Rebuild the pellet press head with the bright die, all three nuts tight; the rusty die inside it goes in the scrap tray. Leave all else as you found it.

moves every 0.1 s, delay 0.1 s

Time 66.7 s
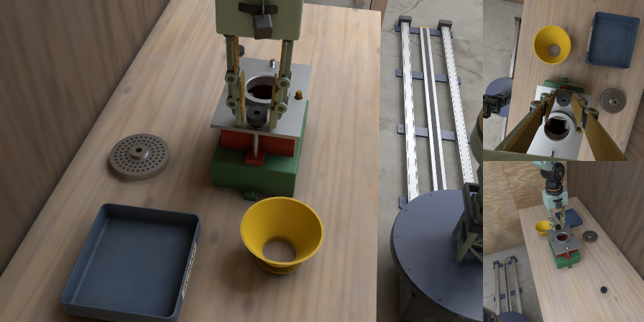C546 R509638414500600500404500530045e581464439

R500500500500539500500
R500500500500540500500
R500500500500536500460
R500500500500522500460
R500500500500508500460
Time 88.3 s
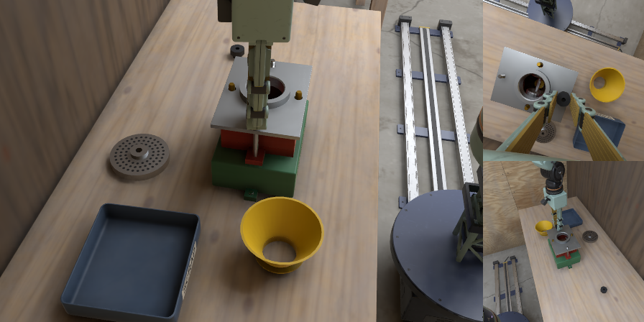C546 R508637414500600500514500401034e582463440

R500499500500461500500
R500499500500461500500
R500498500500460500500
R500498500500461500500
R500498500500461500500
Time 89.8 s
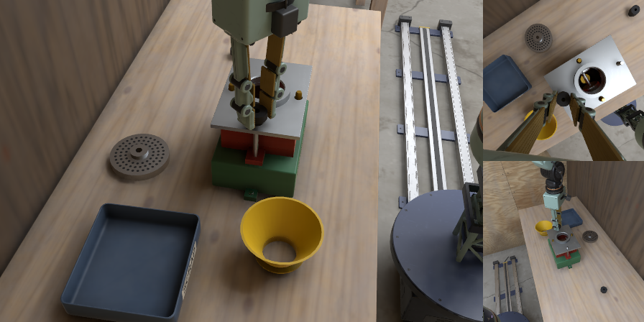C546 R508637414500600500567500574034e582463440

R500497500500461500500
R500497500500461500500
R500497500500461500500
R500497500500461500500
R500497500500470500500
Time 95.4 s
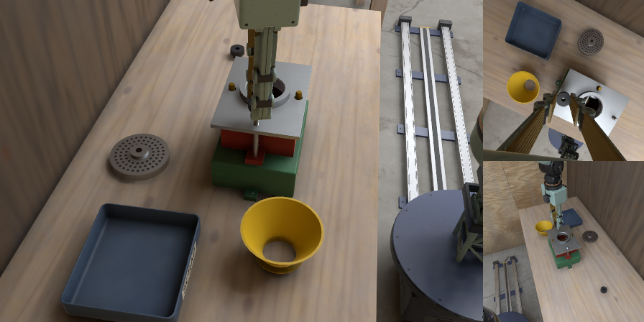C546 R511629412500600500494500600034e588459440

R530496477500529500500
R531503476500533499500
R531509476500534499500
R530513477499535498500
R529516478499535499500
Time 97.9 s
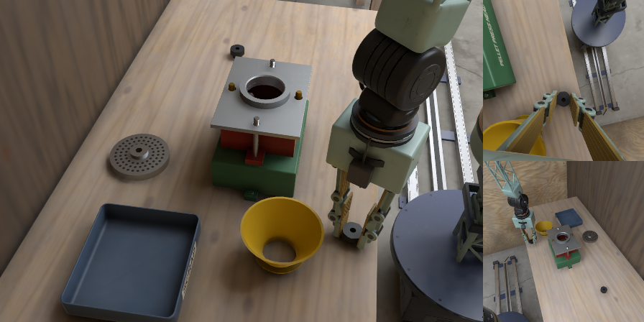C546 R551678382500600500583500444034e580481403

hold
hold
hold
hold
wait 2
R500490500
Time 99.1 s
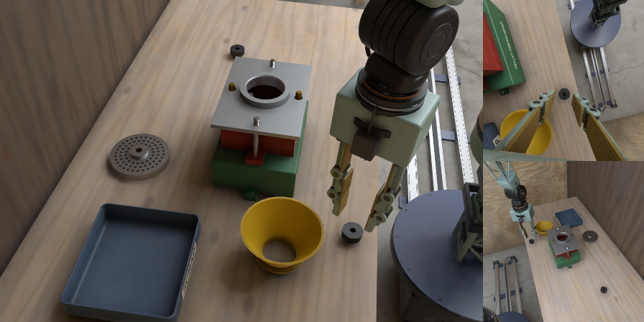C546 R550659383499600499581500441048e591467413

R483448524501508499500
R478453530501509499500
R474460536501509499500
R471465541501508500540
R468473545501508500540
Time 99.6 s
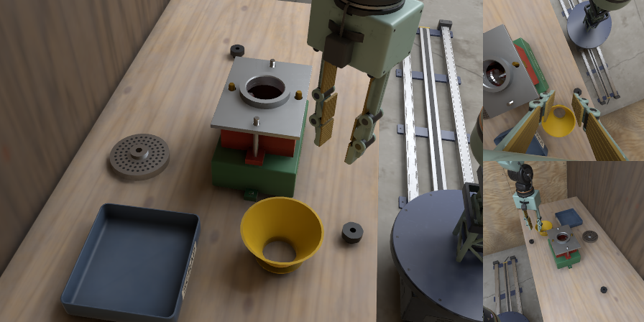C546 R538634400500600499571499429048e600454433

R466479547501508500540
R464486549502508500540
R464492550502509500540
R466500548502508500532
R470506543502507501500
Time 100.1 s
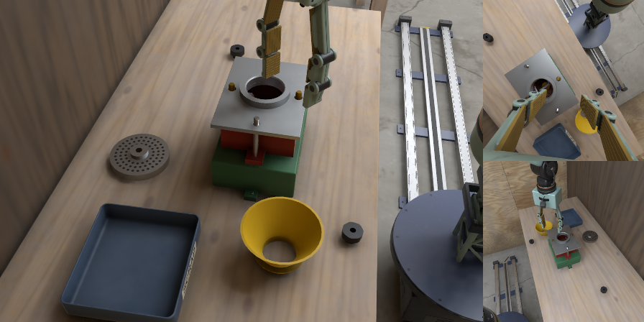C546 R519627426501600498559498419107e593454449

R478511530
R488512517502502502500
R495508507
hold
R500501500
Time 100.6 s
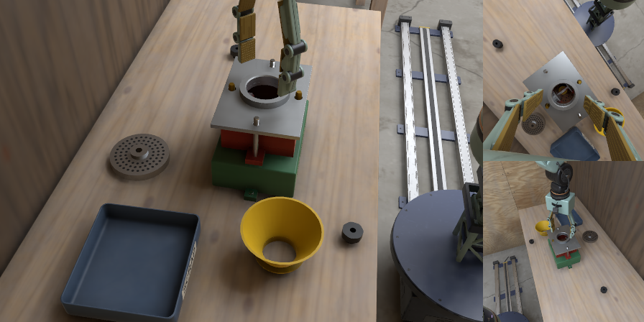C546 R513631435500600499556499417110e588457453

hold
R499501500501500500500
hold
R500503500
R500508500
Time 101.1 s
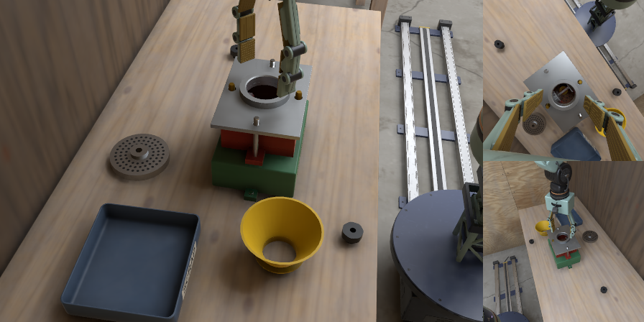C546 R513632435500600500556500417110e587457452

R499513500
R499517500
R500515500
R500512500
R501506500
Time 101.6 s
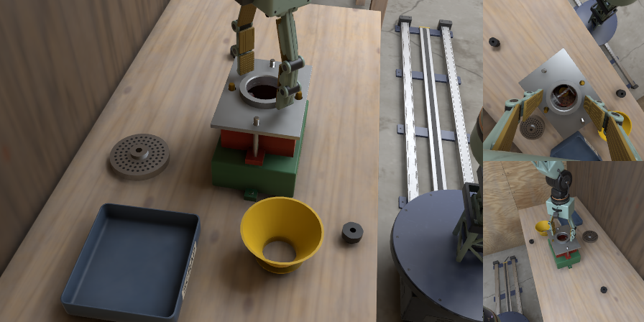C546 R512639435500600500556500417110e582461451

hold
R500500500
hold
R499500500500500500460
R500499500500500500460
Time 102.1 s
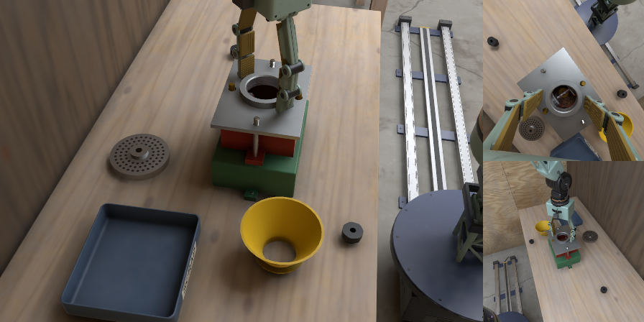C546 R513640435500600500556500417110e582461451

R500500500500500500460
R500500500500500500460
R500500500500500500490
R500500500500500500490
R500500500500500500490
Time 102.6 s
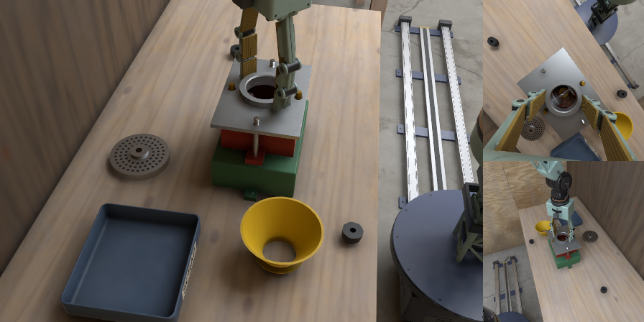C546 R513640435500600500556500417093e582461451

hold
hold
hold
hold
R500490500
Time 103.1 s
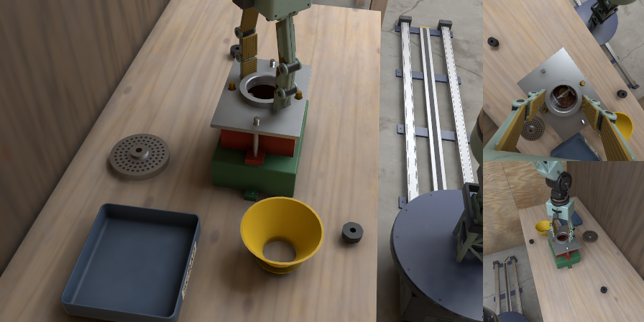C546 R513640435500600500555500417093e582461451

R500480500
R499473502
R495472506
R485476518
R474483531
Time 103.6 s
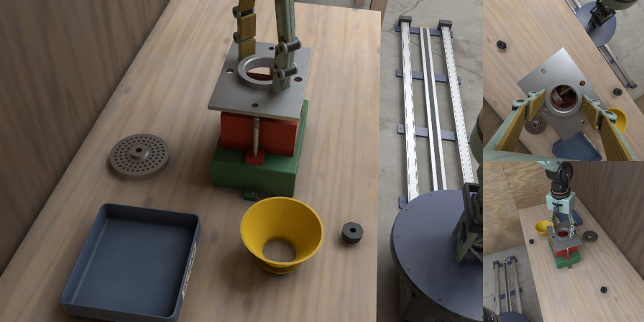C546 R510627439500600500556500417093e588456455

R466493542
R462498547
R461501548
R461505548
R462509547
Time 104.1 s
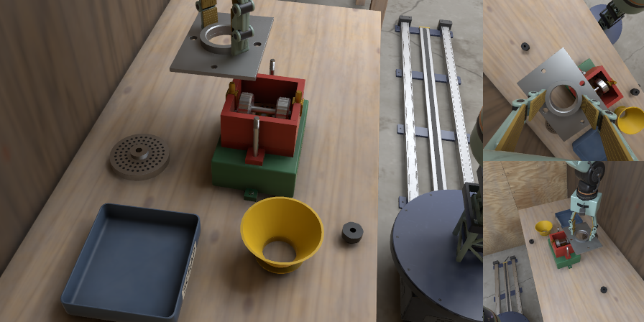C546 R490627463502600499556498417093e576464468

R463514546
R466520541
R472526534
R483532520
R494538507
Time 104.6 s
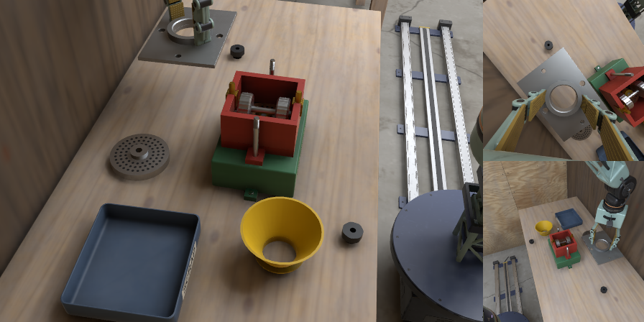C546 R473640483502600499556498417093e561477479

R500547500
R501554499
R500553498
R501546498
R501535499
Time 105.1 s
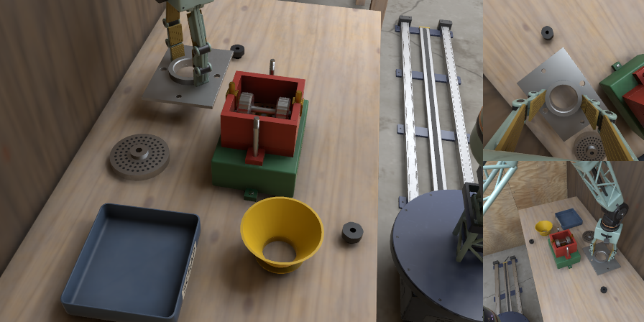C546 R473668483500600500556500417093e548492479

R501527499
R501515499
R501508499
R500502499
hold
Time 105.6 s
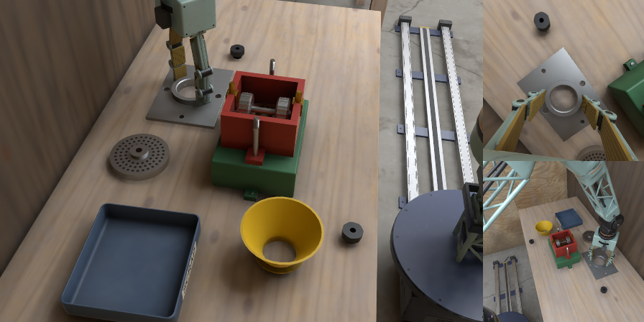C546 R473677483500600500556500417093e543497479

R500499500
hold
R500501500500500500512
hold
hold
hold
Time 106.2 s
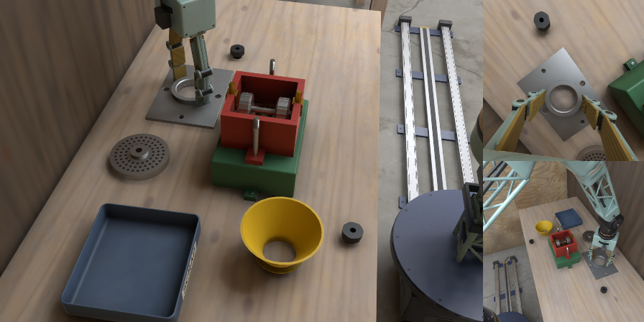C546 R473677483500600500555500417102e543498479

hold
hold
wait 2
R500491500
R500480500500499500500
R502466497500495500500
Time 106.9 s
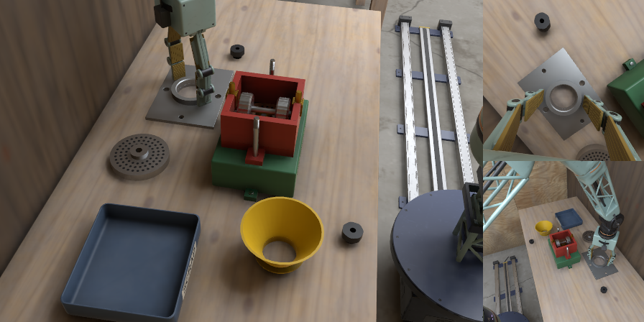C546 R473673483500600500556501417106e545495479

R504457494500490500460
R507450487500485499460
R511449479500483499460
R515453472500482499460
R518457467500482499460
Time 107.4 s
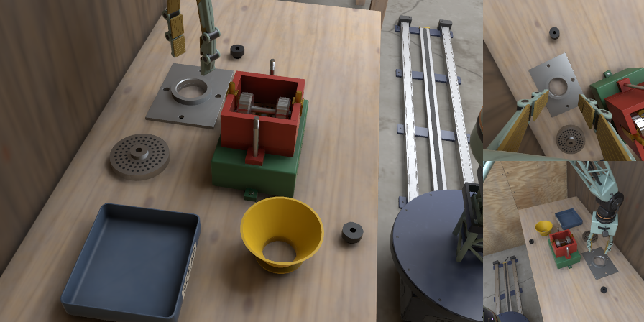C546 R478648474499600500576501435067e560477474

R520462462500481498461
R522467458500481498500
R524472455499481498500
R526477454499482498500
R524486455499483498500
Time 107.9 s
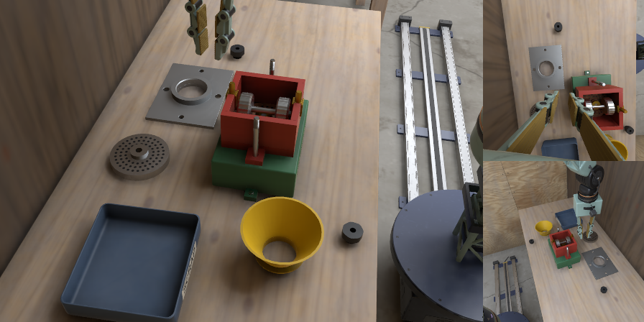C546 R490630452498600501594502466028e576464461

R522494459499485498500
R514503472499491498500
R508509485499496498500
R503508494
R501503498
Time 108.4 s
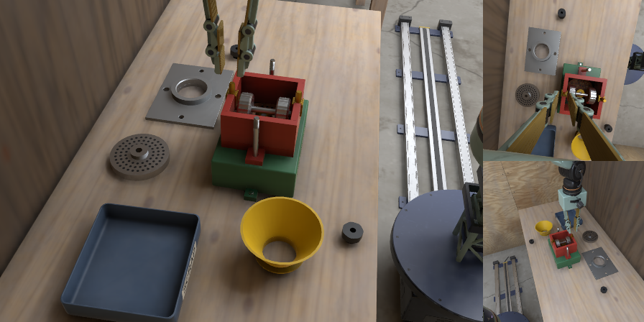C546 R497631438500600501598500481028e579462454

hold
hold
R500507500
R500514500
R500520500
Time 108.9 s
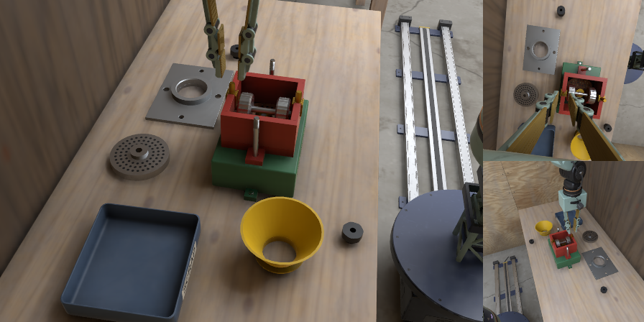C546 R497634438501600500598500481028e577464454

R501520500
R500517500
R500512500
hold
hold
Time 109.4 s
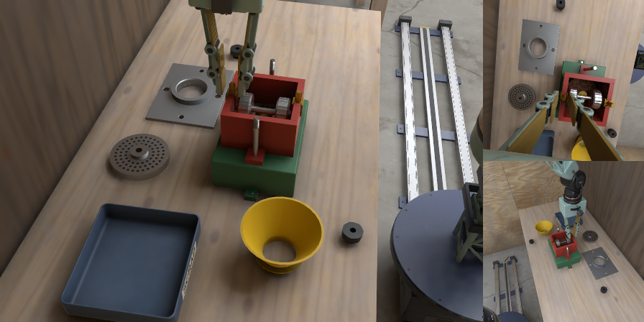C546 R497641438501600500598499480028e573467453

hold
R500501500500500501472
hold
hold
hold
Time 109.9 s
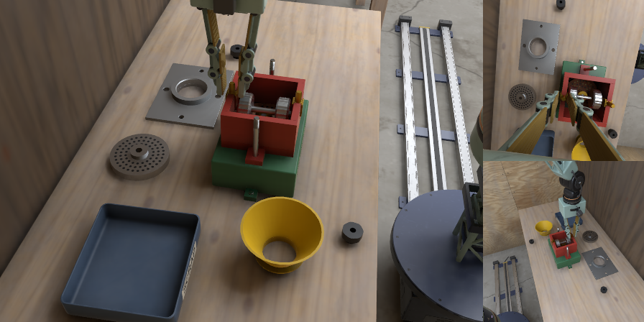C546 R498641438500600500598500480015e573467453

hold
hold
R500499500
hold
hold
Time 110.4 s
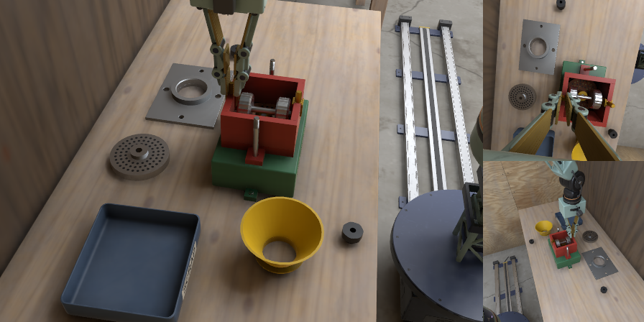C546 R498641438500600500598500480011e574467453

hold
R500490500
R500479500
R500471498
R498471494
R495477479
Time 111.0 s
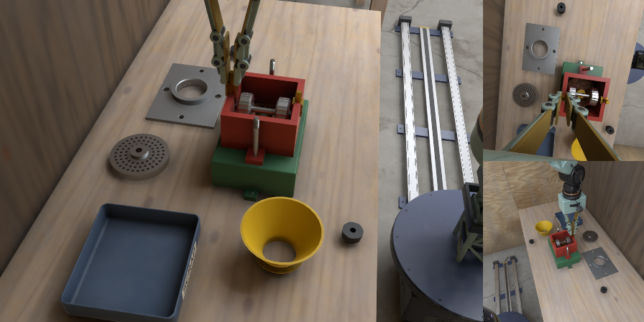C546 R497632438499600500598501480011e580462454

R490487462500500499500
R486503449
R484517444
R485532446
R487542453
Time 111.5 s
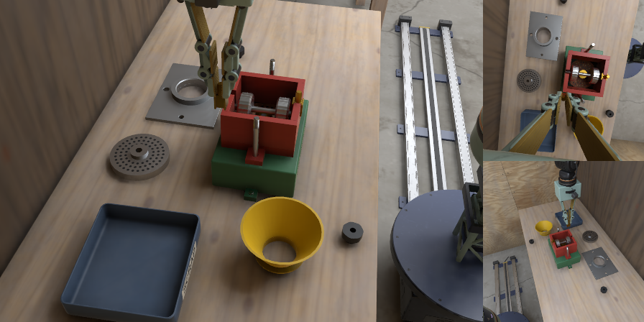C546 R491631414501600502598499480011e573471438

R490551463
R493555472
R496555482
R497550490
R499541496
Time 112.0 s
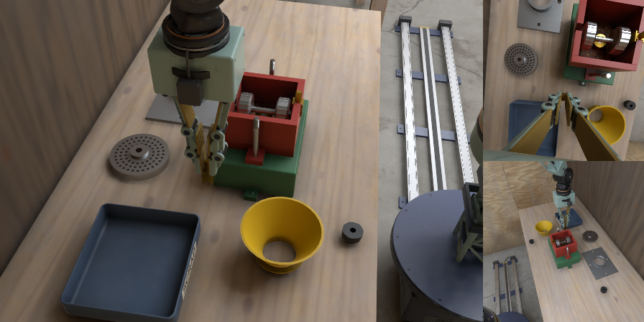C546 R487659398501600501598499480011e559489426

R500531499
R501520500
R500512501
R500505501
hold
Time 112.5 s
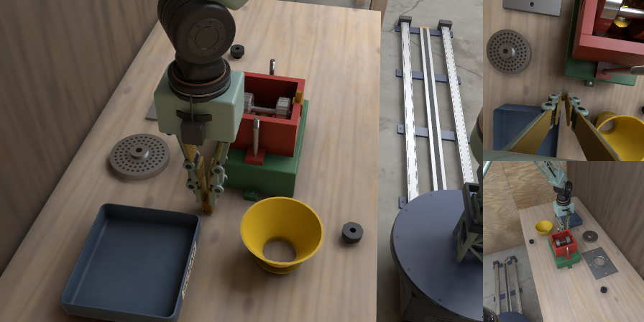C546 R487672398500600500598500480011e555494425

hold
R500501500500499500513
hold
R500501500500500500500
hold
hold
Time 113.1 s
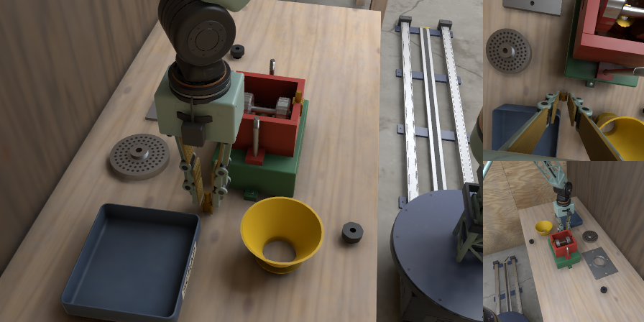C546 R487672398500600500598500481024e555495425

hold
R500489500
R500477500
R502463501
R503454503500500500504
R508446507
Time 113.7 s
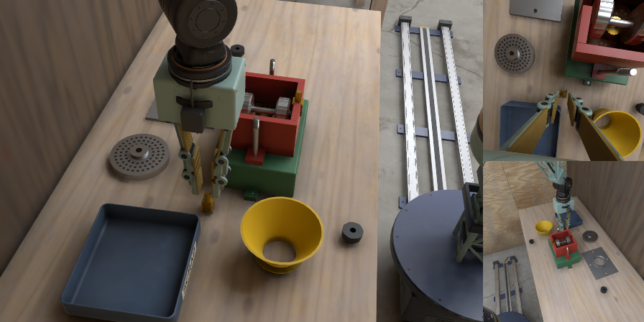C546 R487660398499600500598501481024e562485428

R515443512
R523445519
R530451524
R537459530
R542468534
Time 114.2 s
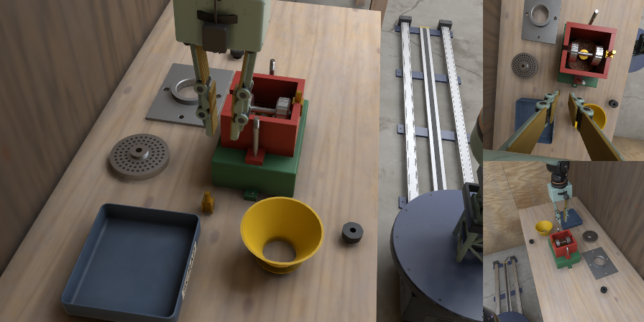C546 R498632407498600499598502481028e582463439

R546478538
R547488539501501497500
R546502537
R541513534
R527518523
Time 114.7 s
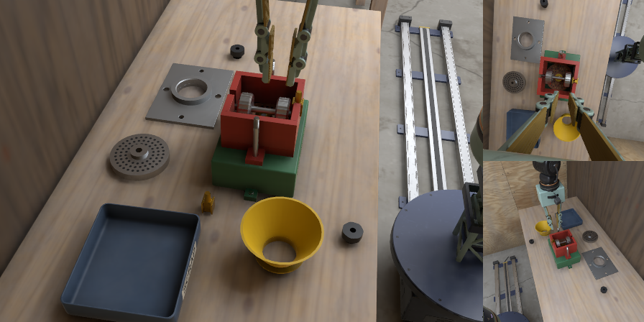C546 R523625427498600498598502480028e599450451

R514518511
R505512503
R501505501
hold
hold
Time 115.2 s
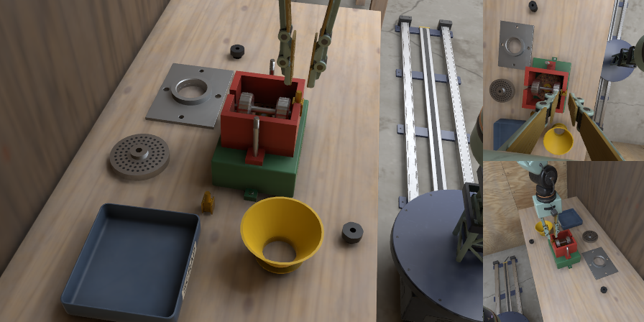C546 R528631432500600500598500480028e596452451

R500506500
R500513500
R500520500
R501522500
R500518500
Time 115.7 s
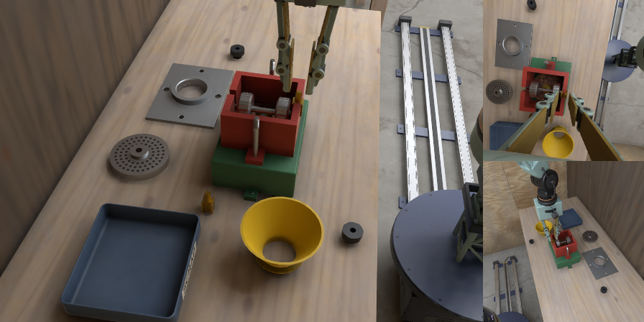C546 R528637432501600500598499480028e591455450

R500511500
R501504500
hold
hold
R500500500500500500472
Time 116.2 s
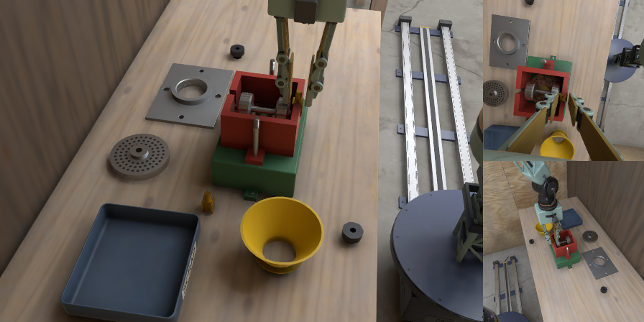C546 R528641432500600500598500480028e589457449

hold
hold
hold
hold
hold
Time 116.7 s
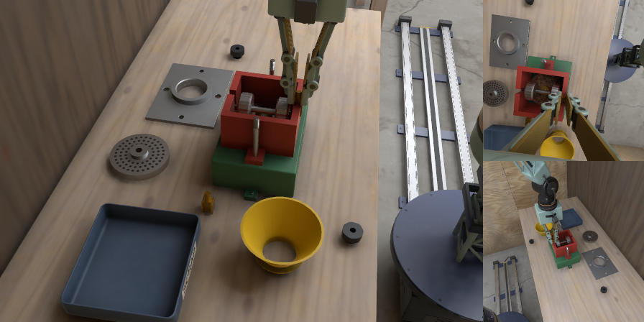C546 R528641432500600500598500480011e588457449

hold
hold
R500490500
R500480500
R501470499
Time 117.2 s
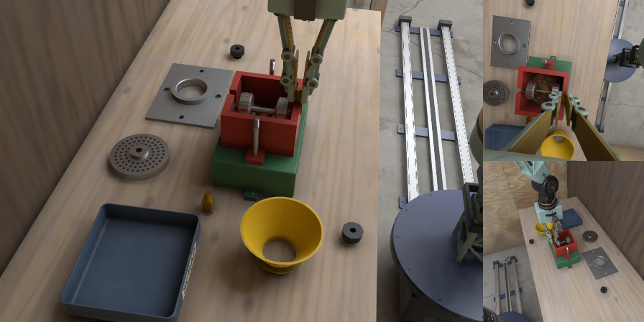C546 R528637432500600500598500480011e592455450

R501468497
R506475488
R511488477
R516507465
R519522458
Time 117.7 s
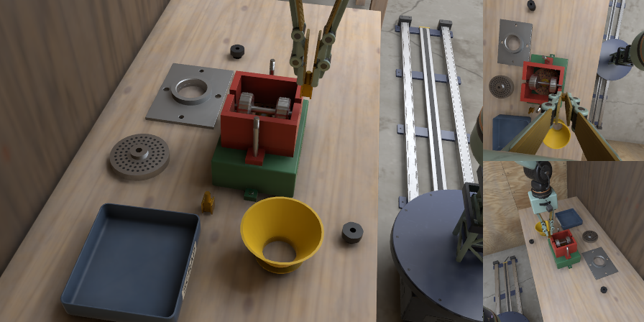C546 R533628423500600501598500480011e601450446

R519537458
R518545463
R514550470
R511552477
R508551485
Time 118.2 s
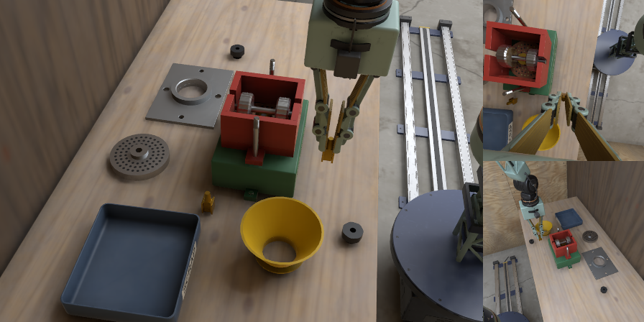C546 R541652404500600502598500480011e588463428

R505545491
R502536496
R501528499
R500518500
R500511500
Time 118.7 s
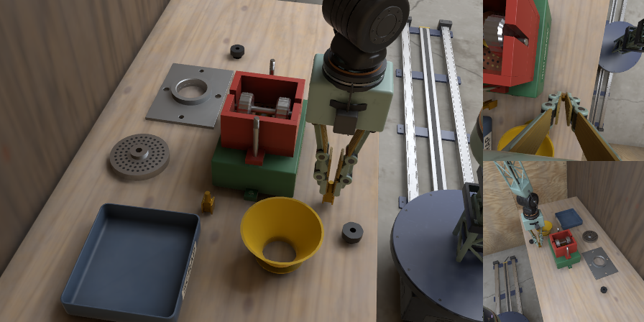C546 R543671401500600500598500480011e577475420

hold
hold
hold
R500501500500500500513
hold
hold
